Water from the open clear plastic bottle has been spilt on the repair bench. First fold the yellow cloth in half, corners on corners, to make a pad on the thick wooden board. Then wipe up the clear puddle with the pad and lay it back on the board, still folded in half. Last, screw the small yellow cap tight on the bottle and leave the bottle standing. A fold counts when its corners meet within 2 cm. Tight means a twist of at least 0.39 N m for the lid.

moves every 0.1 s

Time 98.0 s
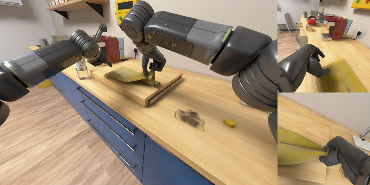C532 R514543362488598516578499563004t515535624i516564625m507544569r490541561l478540555e560515288 L458543396542572555573509433028t515483625i515424625m506456574r490460566l479461559e421533284 E496516

R506487504l501499502 L497489499
Ri499500501m500500502r500500502 L499495499499500499500
Rm500500502l501500502
R501498498
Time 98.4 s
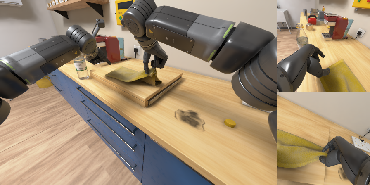C533 R515541363488598516578499563006t515533624i515565626m507544571r490541563l479540557e559515287 L457541396544572554573506432028t515483625i515424625m506456574r490460566l479461559e422532284 E496516

Rt500501500r500500501l500500501
Ri500499500
Rt500493500i500503500m499500502r500500502l500500502 L501499499
Rt500487500i500508500 L501499500
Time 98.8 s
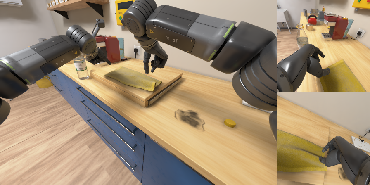C533 R515541363488598517578499563009t515531624i515566626m506544573r490541565l479539559e559514287 L457541396543572554574506433028t515483625i515424625m506456574r490460566l479461559e422532284 E496516

Rt500485500i500511500r500500502l500500501 L501499500
Rt500489500m500500501
hold
hold
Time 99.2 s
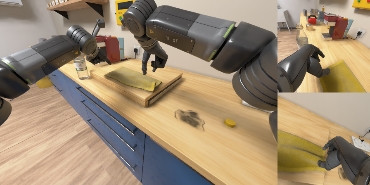C533 R515541363488598517578499563026t515518624i515575626m506544574r490541566l478539559e559514287 L457541397544572554574506432028t515483625i515424625m506456574r490460566l479461559e422532284 E496516

hold
R501503498499498500500 L492499494502499498500t500505499i500494500
R502507497499496499500 L482500489503497496500t500511499i500489500
R503512496498495498500 L470501482504495493500t500513500i500486500
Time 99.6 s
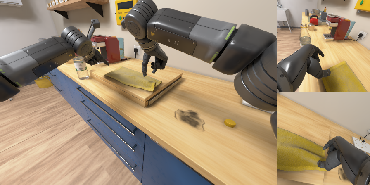C533 R515543362488598515576499565027t515517624i515576626m506544574r490541566l478539559e560515287 L452542394544569557576506435039t515490624i515416625m506456575r490460566l479461559e417533282 E496516

R504515495497494497500 L463501478505495491500t500510500i500491500
R505517495497493497500 L459501477506494490500
R504516495498494498500 L461502480506494491500
R503515497 L464504484506495493500
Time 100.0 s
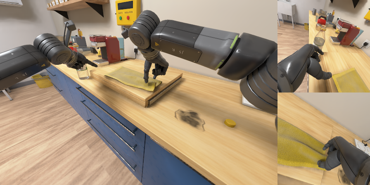C532 R517550360491599511570499571027t515517624i515576626m506544574r490541566l478539559e565517288 L436542386547557567581501442049t515497624i515410625m506456575r490460566l479461559e399537274 E496516

R502513498499499500500 L465506488507495494500
R501512499 L466506490507495495500
R501512499 L467506491507495495500e479512482
R501510499 L473504492506496496500e484508485
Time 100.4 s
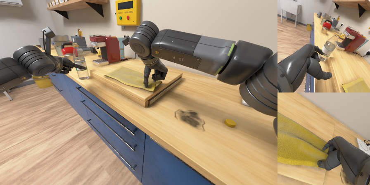C533 R517556360491599510570500572027t515517624i515576626m506544574r490541566l478539559e567519289 L422545383546547575585500448049t515497624i515410625m506456575r490460566l479461559e388542266 E496516

R502506499 L481502494504497497500
R502502499 L491501496502499499500
hold
hold
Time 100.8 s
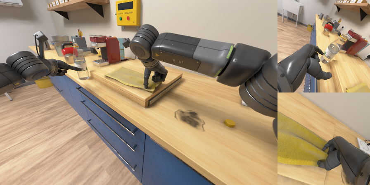C532 R517557361490599510570499572027t515517624i515575626m506544574r490541566l478539559e568520290 L418546382546544577586500449049t515497624i515410625m506456575r490460566l479461559e385544263 E496516

Ri500501499
L502498499
hold
Ri499501500
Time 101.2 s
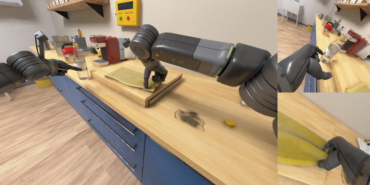C532 R517557361490599510570500572028t515517624i515576625m506544574r490541566l478539559e568520290 L418546382546544577586500449049t515497624i515410625m506456575r490460566l479461559e385544263 E496516

L502497499
Rt499501500i499501501
hold
hold
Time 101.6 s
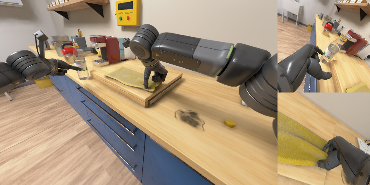C532 R517557361490599510570500572027t515517624i515576625m506544574r490541566l478539559e568520290 L418546382546544577586500449049t515497624i515410625m506456575r490460566l479461559e385544263 E496516

hold
Rt500498500i500504500
Rt499491500i500511500
Rt499483500i500518499
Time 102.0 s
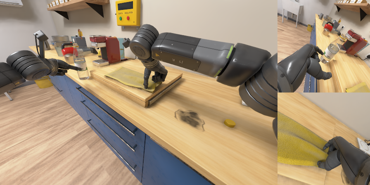C532 R517557361490599510570500572030t515516624i515579626m506544574r490541566l478539559e568520290 L418546382546544577586500449049t515497624i515410625m506456575r490460566l479461559e385544263 E496516

Rt500477499i501523498
Rt500480498i501519498
Rt501486498i501513498
L501498499
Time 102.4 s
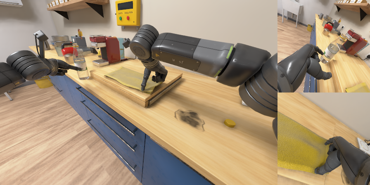C532 R517557361490599510570500572066t515492623i516603624m506544574r490541566l478539559e568520290 L418546382546544577586500449049t515497624i515410625m506456575r490460566l479461559e385544263 E496516

Rt500502501i500497501
R500499498t500520503i500479504m500500498r500500498l501500499
R499499497t501535501i501464502m500500497r500500497l501500497
R499499497t502546496i502454497m500500497
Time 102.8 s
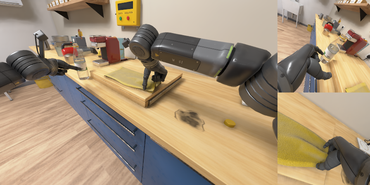C532 R517557360490599510570499572043t515508626i516587627m506544572r490541564l479539558e568520290 L418545382546544577586500449049t515497624i515410625m506456575r490460566l479461559e385544263 E496516

R499501497t502533494i502467494m500500497r500500497
R498501496t502531490i503470489m500500497r500500497l500500498
Rt500514496i501486495m500500497l500500498
R499499496t499507499i500493498m500500497r500500497l500501498
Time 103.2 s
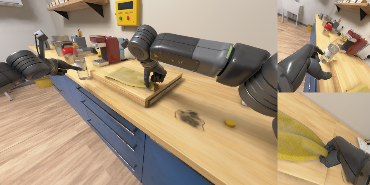C532 R516557359490599510570499572002t516535622i516560624m506544568r490540561l479540555e567520290 L418546382546544577586500449049t515497624i515410625m506456575r490460566l479461559e385544263 E496516

R499499496t500502500i500497500m500500497l501501498
R499499496t500501500i500497500m500500497r500501497l500501498
R499499496t500501500i500498500m500500497l500501498
R499500496t499500500m500501499
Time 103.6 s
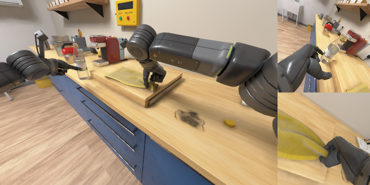C532 R515557358491599510570499572005t516534623i516562625m506544565r490541558l479541552e567520290 L418546382546544577586500449049t515497624i515410625m506456575r490460566l479461559e385544263 E496516

R498500496i500498500m500500501r499501501l500500501
Rt500500501i500499500m500500503r500500502l500499502
R499500497t500499501m500499504r500500503l500499503
R499500497m500500504r500499503l501499503
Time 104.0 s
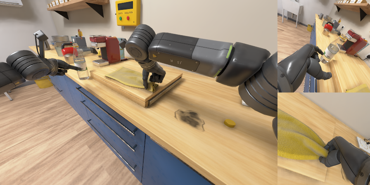C532 R514557357491599510570499572007t515532624i516564626m506544568r490541560l478540555e567520290 L418546382546544577586500449049t515497624i515410625m506456575r490460566l479461559e385544263 E496516

Rm500500503r500500503
Rm500500503l501499502
Rr500500502
Rm500500502l500500501
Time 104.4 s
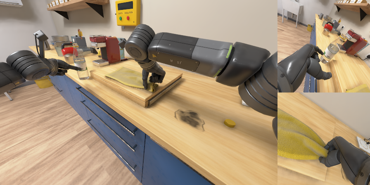C532 R514557357491599510570499572007t515532624i516564626m506543571r490541563l479539557e567520290 L418546382546544577586500449049t515497624i515410625m506456575r490460566l479461559e385544263 E496516

Rl500500501
Rr500500501
R501500500m500500501
R502500500
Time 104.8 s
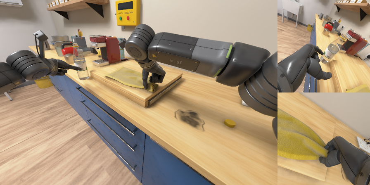C532 R514557357491599510570499572007t515532624i516564625m506543572r490541564l479539558e567520290 L418546382546544577586500449049t515497624i515410625m506456575r490460566l479461559e385544263 E496516

R503499501i500498500
R503499502
R503499502
R503499502i500499500
